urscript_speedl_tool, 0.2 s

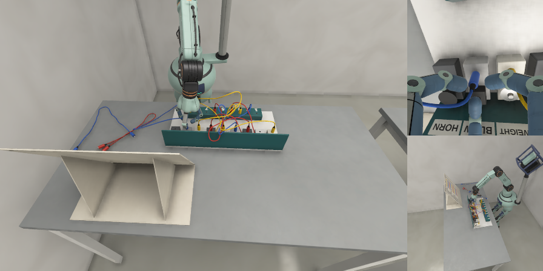R -87 610 625, -14 99 -7, 75 6 -66, 26, tips 0 -20 132, 20 11 135, -18 10 132. Base. Camera 688, -2 74 67, 100 2 0

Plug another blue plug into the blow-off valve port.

speedl(in_tool([0.000, -0.001, -0.002, 0.00, 0.00, 0.00]), a=5)
rq_move(214)
set_thumb([0.000, 0.000, 0.000])
set_index([-0.005, -0.002, -0.004])
set_middle([0.005, 0.001, 0.001])
set_base([0.000, 0.000, 0.00])
